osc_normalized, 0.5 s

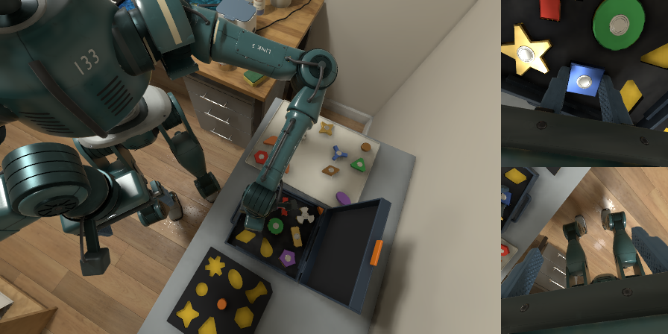R 352 9 293, 0 0 -100, 0 -100 0, 110. L 421 235 25, 0 0 -100, 77 -64 0, 37. Base. Camera 517 155 731, -32 18 -93, 47 88 1

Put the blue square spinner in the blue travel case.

[0.000, 0.000, 0.000, 0.000, 0.000, 0.000, -1.00, -0.012, 0.010, 0.058, 0.001, 0.000, 0.014, 0.05, 0.000, 0.000, 0.000]
